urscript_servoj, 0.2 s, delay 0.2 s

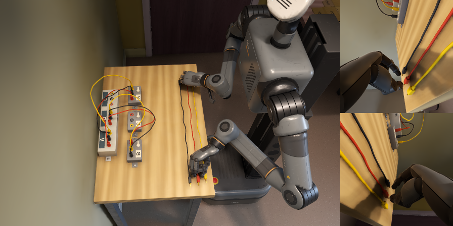R joints -3 42 -70 126 -49 -111 57, 324 -211 39, 10 -70 -70, 97 -8 21, 5, tips 17 31 124, 25 61 125, 6 44 75, -13 41 67. L joints -16 54 -56 132 -47 -98 61, 321 292 38, 8 70 -71, -97 -10 -21, 5, tips 17 -31 124, 25 -62 125, 6 -44 75, -13 -41 67. Torso joints 661. Base. Camera 480 724 1187, -4 -54 -84, -100 6 1
servoj([-0.0490, 0.7294, -1.2181, 2.1972, -0.8618, -1.9313, 0.9993]) # right
rq_move(242) # right
set_thumb([0.017, 0.031, 0.124]) # right
set_index([0.025, 0.061, 0.125]) # right
set_middle([0.006, 0.044, 0.075]) # right
set_ring([-0.013, 0.041, 0.067]) # right
servoj([-0.2781, 0.9498, -0.9808, 2.2978, -0.8251, -1.7174, 1.0590]) # left
rq_move(241) # left
set_thumb([0.017, -0.031, 0.124]) # left
set_index([0.025, -0.062, 0.125]) # left
set_middle([0.006, -0.044, 0.075]) # left
set_ring([-0.013, -0.041, 0.067]) # left
set_torso([0.661])
set_base([0.000, 0.000, 0.0000])

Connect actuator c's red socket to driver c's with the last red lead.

servoj([-0.1358, 0.6785, -1.1536, 2.1206, -0.9230, -1.8338, 0.9979]) # right
rq_move(243) # right
set_thumb([0.016, 0.032, 0.124]) # right
servoj([-0.2749, 0.9348, -0.9965, 2.2279, -0.8337, -1.6814, 1.1048]) # left
rq_move(255) # left
set_thumb([0.017, -0.032, 0.124]) # left
set_index([0.025, -0.061, 0.125]) # left
set_base([0.000, 0.000, -0.0002])
